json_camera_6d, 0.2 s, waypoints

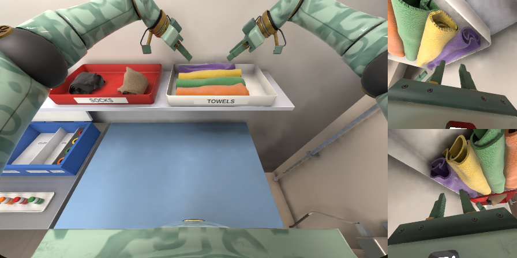R 150 -295 509, -58 22 78, -38 77 -50, 34. L -30 -293 509, 58 24 78, -45 -71 55, 34. Base. Head 0 50. Camera 1475, 0 -64 -77
{"right": {"position": [0.150, -0.295, 0.509], "rotation": [0.716, 0.593, 0.368, -0.383, 0.774, -0.504], "gripper": 0.034}, "left": {"position": [-0.030, -0.293, 0.509], "rotation": [-0.683, 0.665, 0.302, -0.445, -0.707, 0.550], "gripper": 0.034}, "base": [0.000, 0.000, 0.000], "head": [-0.001, 0.873]}

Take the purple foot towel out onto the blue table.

{"right": {"position": [0.138, -0.287, 0.539], "rotation": [0.692, 0.636, 0.342, -0.432, 0.744, -0.510], "gripper": 0.034}, "left": {"position": [-0.017, -0.287, 0.536], "rotation": [-0.683, 0.664, 0.305, -0.446, -0.710, 0.545], "gripper": 0.034}, "base": [0.000, 0.000, 0.000], "head": [-0.001, 0.872]}
